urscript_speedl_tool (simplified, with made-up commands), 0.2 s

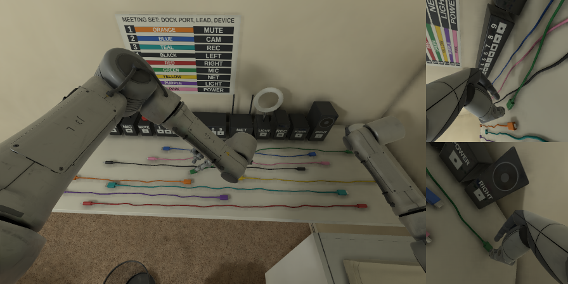R 579 594 522, 38 92 0, 0 0 100, 9, tips 16 32 134, 16 70 135, 7 46 76, -11 44 71. L -65 586 428, -61 76 -21, 33 0 -94, 9, tips 16 -32 134, 17 -69 135, 7 -47 80, -10 -43 72. Base. Head 0 47. Camera 632, 0 73 68, 100 0 0

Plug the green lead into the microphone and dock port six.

right: speedl(in_tool([-0.003, -0.001, -0.019, -0.01, -0.64, 0.00]), a=5)
right: rq_move(232)
right: set_thumb([0.000, 0.000, 0.000])
right: set_index([0.000, 0.000, 0.000])
right: set_middle([0.003, 0.000, 0.005])
right: set_ring([0.000, 0.000, 0.000])
left: speedl(in_tool([0.000, 0.000, 0.000, 0.00, 0.00, 0.00]), a=5)
left: rq_move(231)
left: set_thumb([0.000, 0.000, 0.000])
left: set_index([0.000, 0.000, 0.000])
left: set_middle([0.000, 0.000, 0.000])
left: set_ring([0.000, 0.000, 0.000])
set_base([0.000, 0.000, 0.00])
set_head([0.00, 0.00])
